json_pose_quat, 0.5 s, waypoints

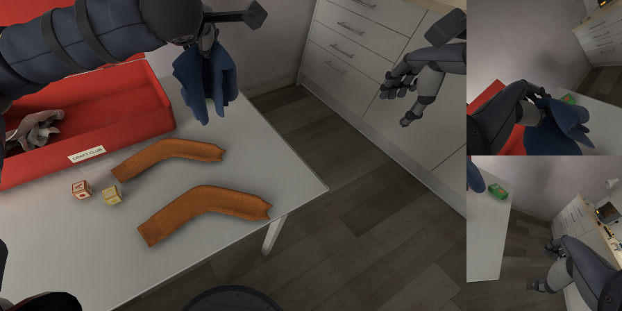R 483 -261 262, 0 0 -100, 100 10 0, 60, tips 15 9 125, 21 84 125, 4 84 125, -13 84 122, -28 87 109. L 585 113 288, 36 4 -93, -93 -9 -37, 0, tips 16 -46 121, 31 -57 125, 3 -61 126, -13 -52 121, -27 -54 109. Base. Head 6 52. Camera 125 8 532, 61 6 -79, 10 -99 0
{"right": {"position": [0.483, -0.261, 0.262], "rotation": [0.002, -0.671, -0.741, 0.000], "gripper": 0.060, "thumb": [0.015, 0.009, 0.125], "index": [0.021, 0.084, 0.125], "middle": [0.004, 0.084, 0.125], "ring": [-0.013, 0.084, 0.122], "little": [-0.028, 0.087, 0.109]}, "left": {"position": [0.585, 0.113, 0.288], "rotation": [0.139, -0.729, 0.659, -0.124], "gripper": 0.000, "thumb": [0.016, -0.046, 0.121], "index": [0.031, -0.057, 0.125], "middle": [0.003, -0.061, 0.126], "ring": [-0.013, -0.052, 0.121], "little": [-0.027, -0.054, 0.109]}, "base": [0.000, 0.000, 0.000], "head": [0.103, 0.909]}

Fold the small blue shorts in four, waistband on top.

{"right": {"position": [0.483, -0.262, 0.263], "rotation": [0.001, -0.671, -0.741, -0.001], "middle": [0.004, 0.085, 0.125], "ring": [-0.013, 0.085, 0.122], "little": [-0.028, 0.086, 0.109]}, "left": {"position": [0.584, 0.112, 0.288], "rotation": [0.140, -0.729, 0.659, -0.124], "thumb": [0.021, -0.078, 0.101], "index": [0.020, -0.038, 0.116], "middle": [0.004, -0.046, 0.120]}, "base": [0.015, 0.001, 0.142], "head": [0.103, 0.906]}
